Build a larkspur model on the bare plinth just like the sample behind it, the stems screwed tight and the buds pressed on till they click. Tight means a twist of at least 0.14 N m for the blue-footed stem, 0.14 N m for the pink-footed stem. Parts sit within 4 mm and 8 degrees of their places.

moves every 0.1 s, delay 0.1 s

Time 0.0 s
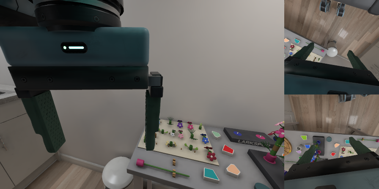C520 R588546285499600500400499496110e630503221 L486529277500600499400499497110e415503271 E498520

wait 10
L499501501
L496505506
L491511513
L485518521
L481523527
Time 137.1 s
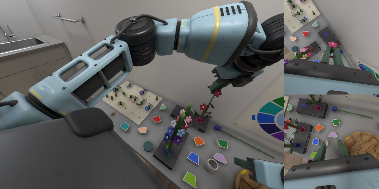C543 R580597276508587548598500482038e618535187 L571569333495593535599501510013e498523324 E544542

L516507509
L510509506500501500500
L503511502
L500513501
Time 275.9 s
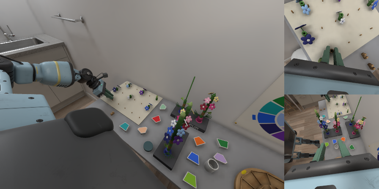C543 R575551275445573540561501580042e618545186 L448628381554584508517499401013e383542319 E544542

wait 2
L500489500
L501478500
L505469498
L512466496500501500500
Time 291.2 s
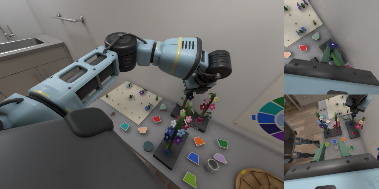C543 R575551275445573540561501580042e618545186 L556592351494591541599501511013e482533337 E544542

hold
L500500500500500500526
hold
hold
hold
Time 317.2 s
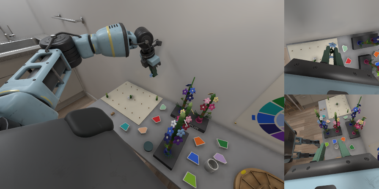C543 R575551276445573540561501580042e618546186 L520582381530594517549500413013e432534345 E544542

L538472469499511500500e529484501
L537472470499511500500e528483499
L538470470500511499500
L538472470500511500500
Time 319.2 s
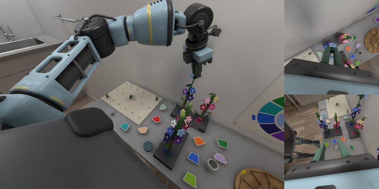C543 R575551275445573540561501580042e618545186 L558566350534594507520500402013e463524342 E544542

L500526500
L500520500
L500513500
L500506500
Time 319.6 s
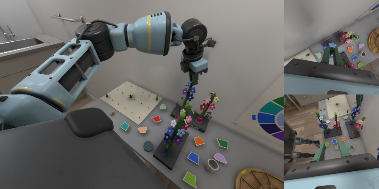C543 R575551275445573541561501580042e618545186 L557575349534594506520500402013e462527343 E544542

hold
hold
L500500500500500500516
hold
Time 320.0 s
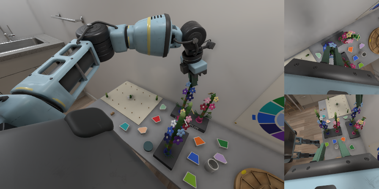C543 R575551275445573540561501580042e618545186 L557576349534594506520500402021e462528343 E544542

hold
hold
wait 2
L497492500
L493484500500500500496
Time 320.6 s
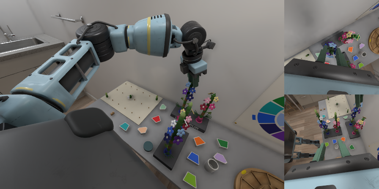C543 R575551275445573540561501580042e618545186 L557575349534594506520500402029e461527343 E544542

L487479501
L479482503500498500500
L470500510500495500500
L463519517500493500500
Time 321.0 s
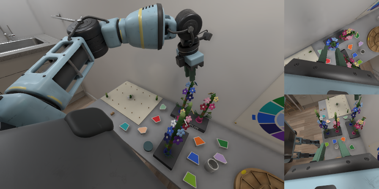C542 R575551275445573541561501580042e618545186 L548569351534594508523500403025e453526344 E544542

L459530520500493500500
L459530520500492500500
L459529520499492500500e463513500
L459529520499492500500e463512497
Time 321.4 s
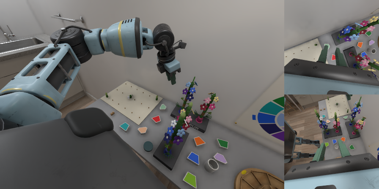C543 R575551275445573541561501580042e618545186 L530582360533594512535500406025e436532345 E544542

L459529520500493500500e464512496
L459530520500493501500
L459528521500492500500
L459529520500492500500
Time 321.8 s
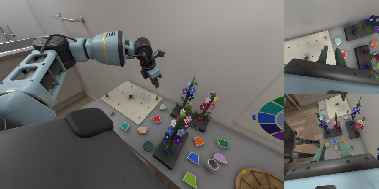C543 R575551275445573541561501580042e618545186 L512594369531594515545500411025e420538342 E544542

L459529520500492500500
L459529520500492501500
L459529520500492501500
L460528520500492500500
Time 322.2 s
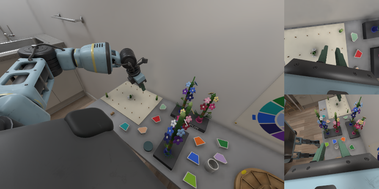C543 R575551275445573541561501580042e618545186 L495607377528594519555500417025e408543338 E544542

L463526518500493500500
L468522516500494500500
L477516511501495500500
L485511507501497500500
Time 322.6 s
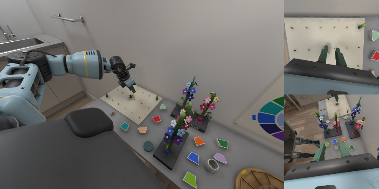C543 R575551275445573541561501580042e618545186 L481616384527594522563500422025e401546334 E544542

L493506503
hold
hold
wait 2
L500499500
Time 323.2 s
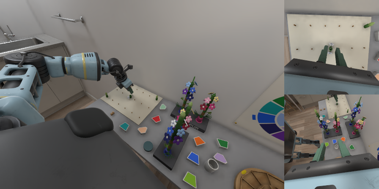C543 R575551275445573540561501580042e618545186 L479618384526594522564500423025e401546334 E544542

hold
hold
hold
L500508500500499500500
L500517500
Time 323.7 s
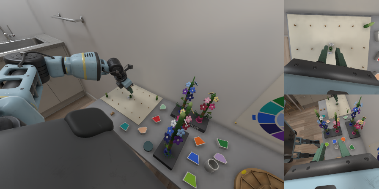C543 R575551275445573540561501580042e618545186 L479618385527594522564500423025e401546334 E544542

L500520499e505501503
L500518500500499500500e505500503
L500515500
L499514499
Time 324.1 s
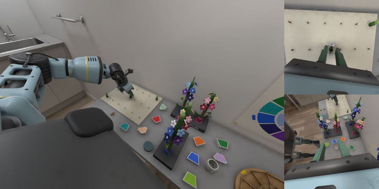C543 R575551275445573541561501580042e618545186 L479626384526594522565500424025e403547335 E544542

L500507500
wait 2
L500501500
L500501500500500500475
hold
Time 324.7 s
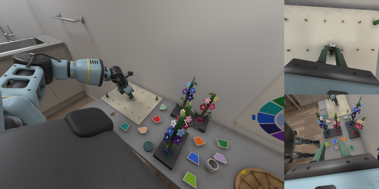C542 R575551275445573541561501580042e618545186 L479629384526594522565500424025e403548335 E544542

hold
hold
hold
hold
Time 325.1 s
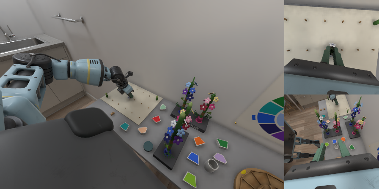C542 R575551275445573541561501580042e618545186 L479629384526594523565500424013e403548335 E544542

L500490500
L501478500
L505467498500498500500
L511463494500496500500
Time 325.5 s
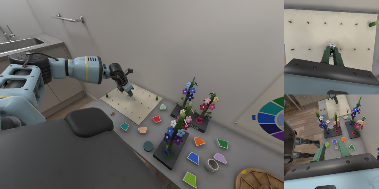C543 R575551275445573540561501580042e618545186 L480620384526594523566500425013e402546334 E544542

L522464488500492500500
L532466483499487500500
L537467480500485500500e524488513
L539468479500485500500
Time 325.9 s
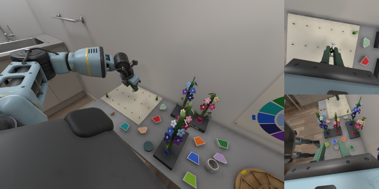C543 R575551275445573540561501580042e618545186 L492605377522594527577500437013e408543338 E544542

L539468479500485500500
L538468479500484500500
L538467479500484500500
L538468478499485500500e545480509
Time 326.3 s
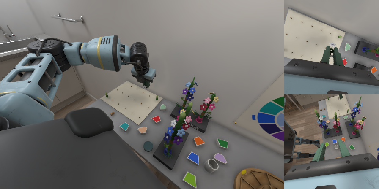C543 R575551275445573540561501580042e618545186 L509591368515594532590501457013e424537343 E544542

L538468478500485500500e547478505
L539468478500484500500e549477502
Re500500501 L538469478500484501500e551479498
L538466478500485500500
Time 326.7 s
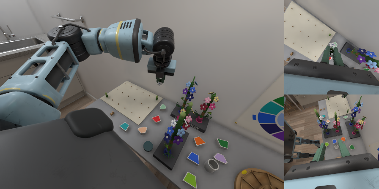C543 R574550275445573540560502580042e618545186 L525576359506594534598501479013e444527344 E544542

L539467478500485500500
L537470478500485500500
L535470480500486500500
L529475483500488500500
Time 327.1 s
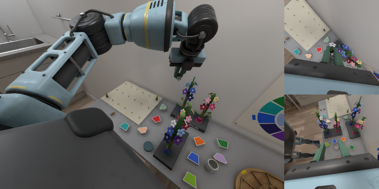C543 R575551275445573540561501580042e618545186 L542563350498594535600501501013e466519340 E544542

L522481487500491500500
L514488492501495499500
L506495497500498499500
L501499500500499500500
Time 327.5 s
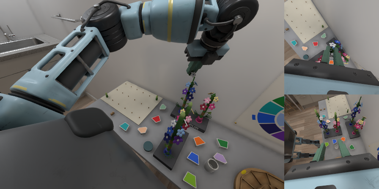C542 R575551275445573540561501580042e618545186 L548557346496594535599501510013e474516336 E544542

hold
hold
hold
L500500500
L505501503
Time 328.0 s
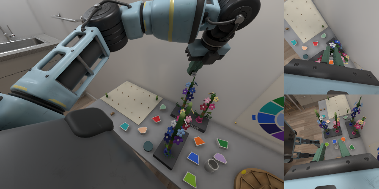C543 R575551275445573540561501580042e618545186 L548558346495593535599501511013e475516335 E544542

L513503508
L518506510
L516508509
L511509506
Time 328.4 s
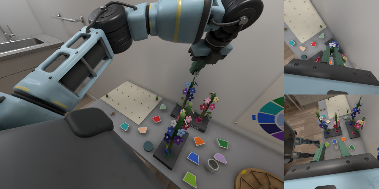C543 R575551275445573540561501580042e618545186 L554559349495594535599502511013e481518333 E544542

L505510503
L501511501
L500511500
L500511500
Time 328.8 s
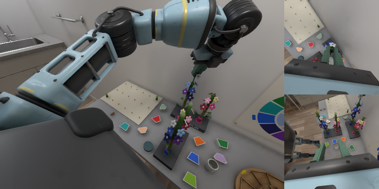C543 R575551275445573540561501580042e618545186 L556564350495593535599501511013e482520334 E544542

L500511500
L500510500
L500510500
L500508500
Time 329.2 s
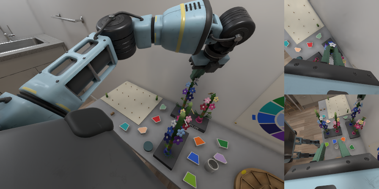C543 R575551275445573540561501580042e618545186 L556569350495593535599501511013e481522335 E544542

hold
hold
hold
L500500500500500500513
hold
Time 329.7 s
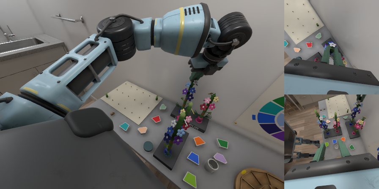C543 R575551275445573540561501580042e618545186 L556570350495593535599501510013e481523335 E544542

hold
hold
hold
hold
L500492497
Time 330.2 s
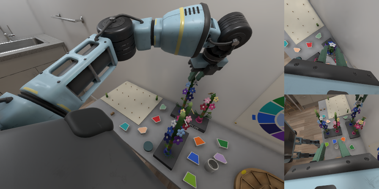C543 R575551275445573540561501580042e618545186 L556570350495593535599501511026e481523335 E544542

L500483494
L497474495e498485496
L491472501501499500500e492484498
L478477517e481488505
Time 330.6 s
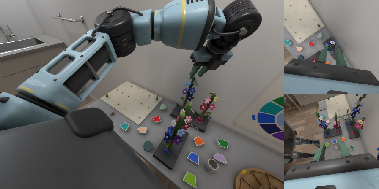C542 R575551275445573541561501580042e618545186 L554560349495593536599501511026e480517334 E544542

L468488531502499501500
L463503538503499501500
L466517535503499501500
L474533528503498500500
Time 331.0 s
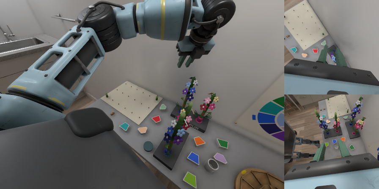C543 R575551275445573541561501580042e618545186 L540561363494592539599502513026e467518339 E544542

L482545520503499500500
L485551515503499501500
L486551514503499501500
L487550514503499500500e489519506
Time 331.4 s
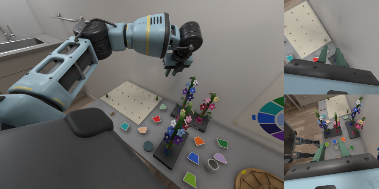C543 R575551275445573541561501580042e618545186 L532581371492590543599502514026e459528343 E544542

L487550514503499500500
L486551514503499500500
L486551514502499500500
L487546513502499500500
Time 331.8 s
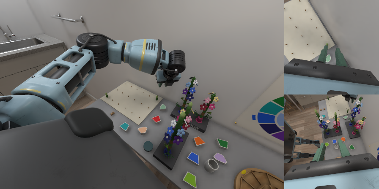C542 R575551275445573541561501580042e618545186 L527601376492588546599501516026e457535345 E544542

L490539511502499500500
L493529508502499500500e499510500
L495519505
L498509502
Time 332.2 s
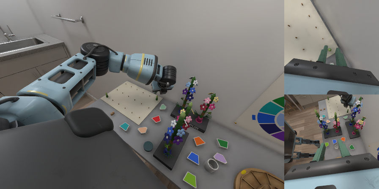C543 R575551275445573541561501580042e618545186 L523616380491587548599501517026e455543346 E544542

hold
hold
hold
L500508500
L500516500
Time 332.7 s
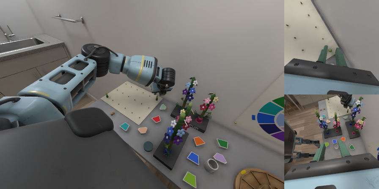C543 R575551275445573540561501580042e618545186 L523618380491587548599501517026e455545346 E544542

L500520500500500501500
L501518500
L500516499
L499513499
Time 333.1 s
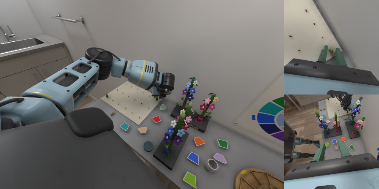C543 R575551275445573540561501580042e618545186 L523626380490587548598502517026e457549345 E544542

L500507500
hold
hold
hold
